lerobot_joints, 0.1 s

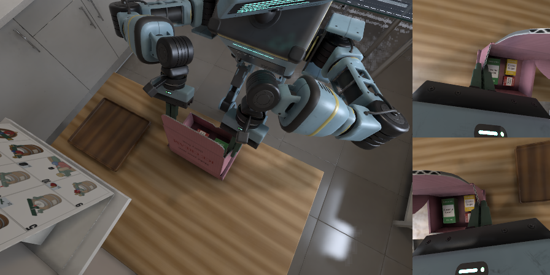R joints 144 30 -83 101 -97 91 65, 574 -101 176, 50 5 -86, 11 -99 1, 2. L joints 139 30 -77 101 -99 96 64, 574 114 171, 48 -4 -88, -9 -100 -1, 3. Torso joints 295. Base. Camera 738 159 717, -28 -23 -93, -50 86 -6
{"right_j1.pos": 144.0, "right_j2.pos": 29.6, "right_j3.pos": -82.6, "right_j4.pos": 101.2, "right_j5.pos": -97.4, "right_j6.pos": 91.4, "right_j7.pos": 64.7, "right_grip.pos": 2, "left_j1.pos": 139.4, "left_j2.pos": 30.5, "left_j3.pos": -77.2, "left_j4.pos": 101.2, "left_j5.pos": -99.4, "left_j6.pos": 95.8, "left_j7.pos": 64.0, "left_grip.pos": 2, "t1.pos": 294.5, "forward.pos": 0.0, "left.pos": 0.0, "turn_left.pos": 0.0}

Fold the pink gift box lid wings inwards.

{"right_j1.pos": 144.4, "right_j2.pos": 28.0, "right_j3.pos": -83.9, "right_j4.pos": 103.5, "right_j5.pos": -100.8, "right_j6.pos": 93.0, "right_j7.pos": 76.8, "right_grip.pos": 3, "left_j1.pos": 139.6, "left_j2.pos": 29.0, "left_j3.pos": -78.7, "left_j4.pos": 103.5, "left_j5.pos": -103.0, "left_j6.pos": 97.6, "left_j7.pos": 76.0, "left_grip.pos": 3, "t1.pos": 294.4, "forward.pos": 0.2, "left.pos": 0.0, "turn_left.pos": 0.0}
